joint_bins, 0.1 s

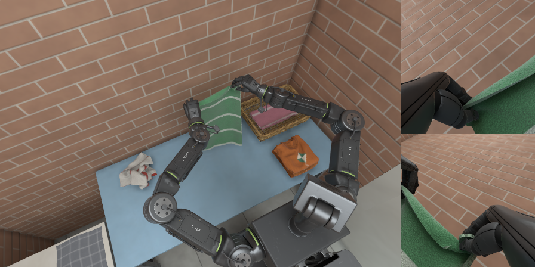R joints 107 48 -92 96 30 -13 71, 658 -96 547, 69 49 -53, 43 31 85, 0, tips 11 35 105, 18 42 105, 4 43 106, -11 39 103, -23 40 92. L joints 129 39 -118 104 18 -44 103, 659 103 545, 80 -17 -57, -56 12 -82, 0, tips 12 -29 105, 18 -39 105, 6 -42 107, -10 -38 102, -24 -40 92. Torso joints 780. Base. Camera 41 291 1328, 50 -16 -85, -42 -91 -7

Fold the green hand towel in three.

129 126 126 123 133 133 130 0 128 128 128 128 128 128 128 128 128 128 128 128 128 128 128 127 127 128 125 129 130 127 0 128 128 128 128 128 128 128 128 128 128 128 128 128 128 128 128 128 128 128
